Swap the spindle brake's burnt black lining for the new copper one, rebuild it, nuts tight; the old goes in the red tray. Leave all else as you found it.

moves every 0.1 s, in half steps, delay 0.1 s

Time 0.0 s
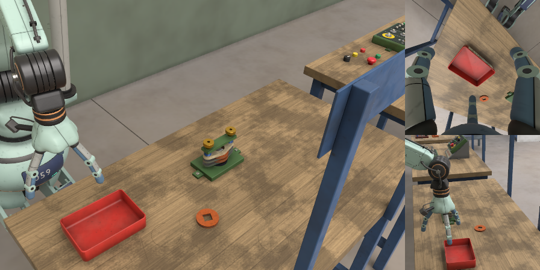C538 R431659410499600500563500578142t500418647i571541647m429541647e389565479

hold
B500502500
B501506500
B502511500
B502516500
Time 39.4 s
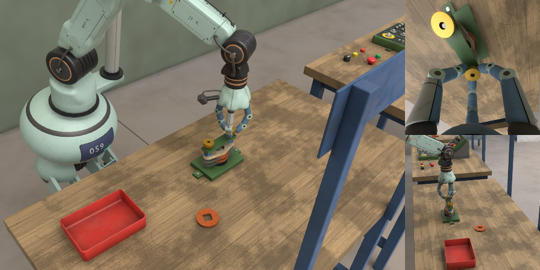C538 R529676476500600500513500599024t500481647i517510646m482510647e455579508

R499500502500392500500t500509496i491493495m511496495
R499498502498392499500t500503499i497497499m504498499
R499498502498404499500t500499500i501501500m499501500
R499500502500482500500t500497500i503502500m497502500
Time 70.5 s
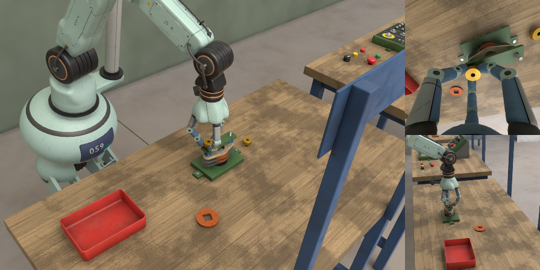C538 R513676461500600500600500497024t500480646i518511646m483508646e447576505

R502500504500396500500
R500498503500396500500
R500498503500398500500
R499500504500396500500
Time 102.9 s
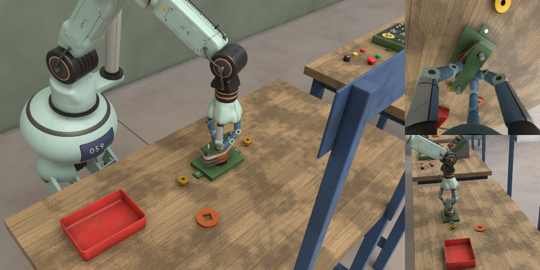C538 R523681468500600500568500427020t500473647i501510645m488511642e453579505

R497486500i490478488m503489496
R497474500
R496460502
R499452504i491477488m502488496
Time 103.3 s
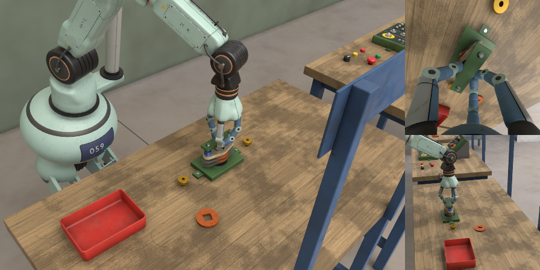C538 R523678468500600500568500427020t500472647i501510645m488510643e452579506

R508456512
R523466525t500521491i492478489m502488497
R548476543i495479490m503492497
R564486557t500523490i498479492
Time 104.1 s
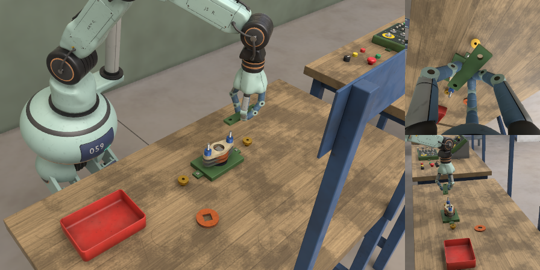C538 R542668487500600500568500427020t500470648i499507644m485507643e460582511

R577508570
R571518565t500524489i499479492m502492497
R558532555
R546546544
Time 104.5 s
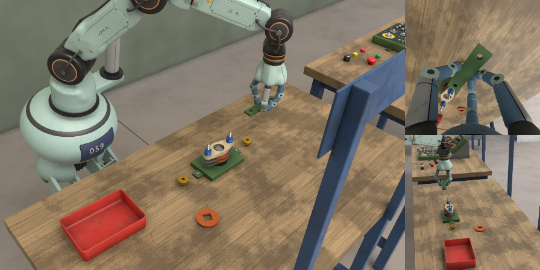C538 R558671501500600500568500427020t500470647i500507645m485506643e472591515

R531560529m501492498
R520570517
R508574506
R502570501t500525489i500480493
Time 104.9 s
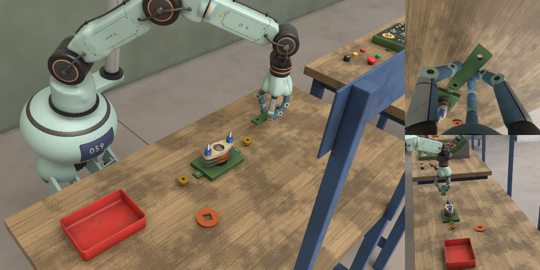C538 R564685507500600500568500427020t500470647i499507644m485506643e480599518

R498560499
R500544500
R500530500
R500520500t500518493i497489496m501496499
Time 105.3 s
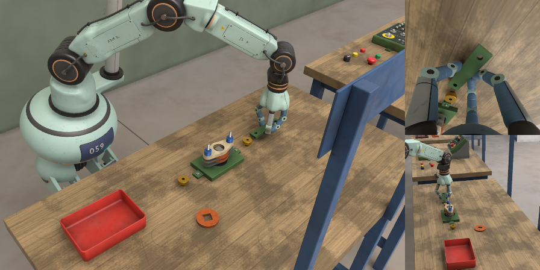C538 R564697507500600500568500427020t500470647i500507644m485506643e483603517

Rt500505498i500496499m500498499
Rt500499500i501500500m499501500
Rt500496500i503501500m497501500
Rt500495500i507502500m495502501
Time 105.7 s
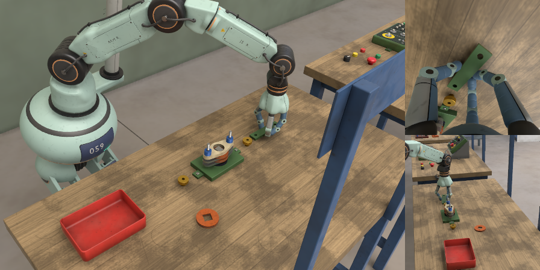C538 R564699507500600500568500427023t500468647i500509645m485508643e483604517

Rt500488499i528512500m485508502
Rt500488499i534514500m488508503
Ri525508501
Rt500502500i510501501m496504501
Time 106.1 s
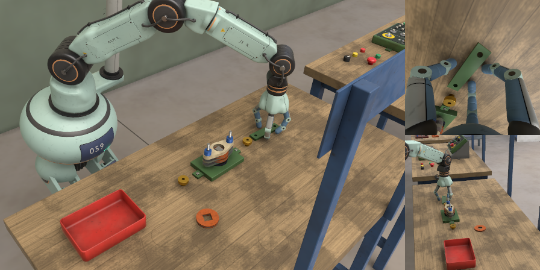C538 R564699507500600500568500427055t500456646i526519645m473514645e483604517

Rt500508501m498502501
Rt500509501i499498501
Rt500506500
Rt500503499i497498499m503499499
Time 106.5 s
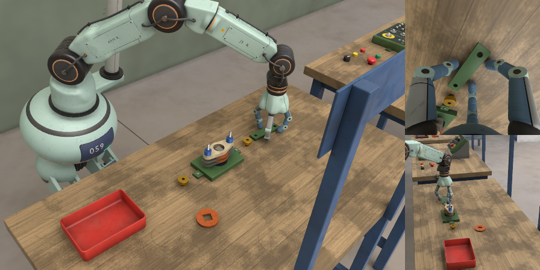C538 R564699507500600500568500427055t500463647i531518646m470517646e483604517

Rt500509498i488493497m511494497
Rt500501500i500500501m499501500
Rt500499500i503501501
Rt500496501
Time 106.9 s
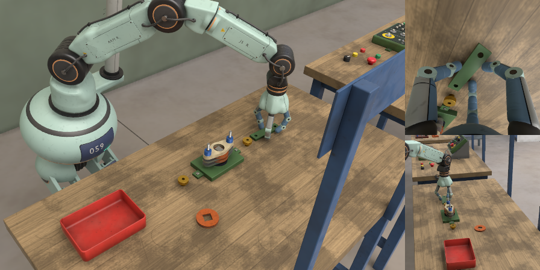C538 R564699507500600500568500427045t500468646i526515646m474515645e483604517

hold
hold
R500484500
R500464500
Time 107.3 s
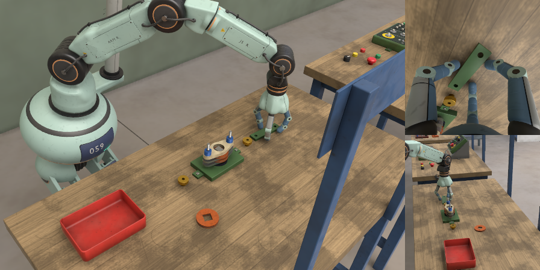C538 R564699507500600500568500427054t500465647i530517647m470518646e483604517

R500438500
R497420497
R489410491
R477406481t500506500i495497500m505497500
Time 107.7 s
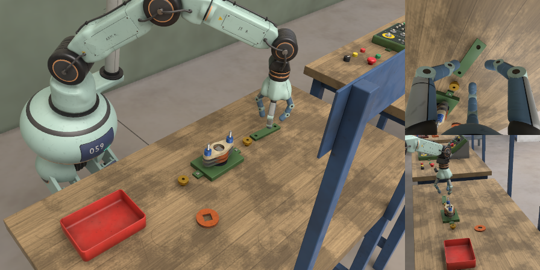C538 R564684507501600500568499427054t500465647i530517647m470518646e480600518

R457424464t500512500i490494500m510494500
R440446450m510494500
R430470438t500504499i495497499m504497499
R423488433t500503500i497499500m503498500
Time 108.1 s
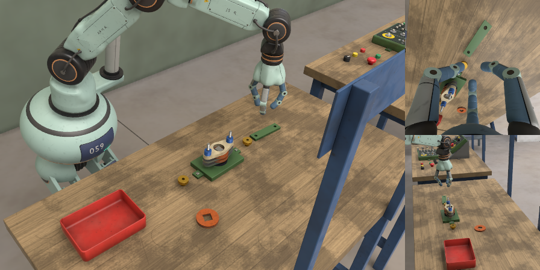C538 R553669498501600500568499427034t500475647i522512647m478513646e471590515

R422496431t500504499i496498499m503498499
R420498430t500502500i499500500m502499500
R420500430t500503499i496498499m504498499
R420502427t500499501i501500501m500500501
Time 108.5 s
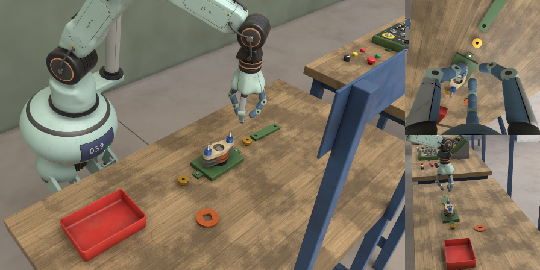C538 R536668483501600500568500427029t500478646i519511646m480511646e458581511

R420502430
R422502431
R433510440t500499500
R445518451
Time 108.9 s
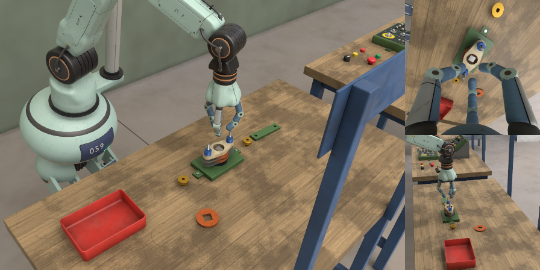C538 R519669468501600500568500427030t500477647i520511647m480511647e448576508

R466532469
R486542486
R495546496
R500544500
